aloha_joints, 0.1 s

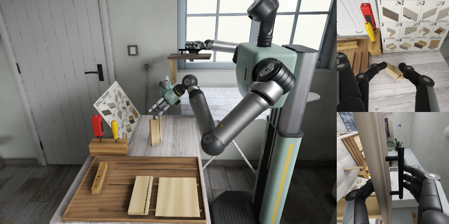R joints 101 115 -94 120 -13 69 86, 377 -342 457, 28 96 -1, 2 1 100, 47, tips 0 -35 145, 23 30 146, 0 30 146, -23 30 146. L joints 43 19 -65 122 36 -98 114, 570 -2 231, 75 -12 -65, -17 -99 -2, 26, tips 0 23 145, 23 -100 131, 0 -21 147, -23 -102 130. Torso joints 742. Base. Camera 453 1106 725, 4 -91 -42, -100 -4 -2
[0.745, 0.333, -1.132, 2.137, 0.633, -1.702, 1.986, 0.20, 0.000, 0.023, 0.145, 0.023, -0.100, 0.131, 0.000, -0.021, 0.147, -0.023, -0.102, 0.130, 1.769, 2.013, -1.640, 2.096, -0.228, 1.203, 1.498, 0.37, 0.000, -0.035, 0.145, 0.023, 0.030, 0.146, 0.000, 0.030, 0.146, -0.023, 0.030, 0.146, 0.742, 0.000, 0.000, 0.000]

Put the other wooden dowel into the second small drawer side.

[0.793, 0.315, -1.103, 2.172, 0.620, -1.791, 1.980, 0.21, 0.000, 0.023, 0.145, 0.023, -0.104, 0.128, 0.000, -0.022, 0.146, -0.023, -0.102, 0.130, 1.770, 2.014, -1.640, 2.096, -0.226, 1.202, 1.497, 0.26, 0.000, 0.003, 0.131, 0.023, 0.011, 0.142, 0.000, 0.010, 0.140, -0.023, 0.011, 0.142, 0.742, 0.000, 0.000, 0.000]
